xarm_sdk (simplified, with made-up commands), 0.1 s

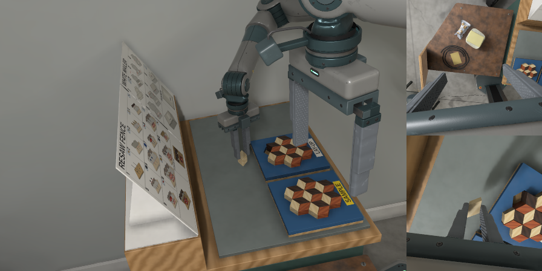R 502 -436 101, 1 0 -100, -100 -9 -1, 26. L 646 197 550, 0 0 -100, 0 -100 0, 128. Base. Camera 965 610 955, -26 -79 -56, -91 39 -13
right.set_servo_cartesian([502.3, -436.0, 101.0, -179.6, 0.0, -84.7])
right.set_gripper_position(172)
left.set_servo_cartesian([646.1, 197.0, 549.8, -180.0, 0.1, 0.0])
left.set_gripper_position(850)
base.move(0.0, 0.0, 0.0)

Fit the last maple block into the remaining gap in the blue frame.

right.set_servo_cartesian([437.8, -458.3, 100.9, -180.2, -0.1, -79.7])
right.set_gripper_position(93)
left.set_servo_cartesian([646.2, 197.1, 549.7, -180.0, 0.1, 0.0])
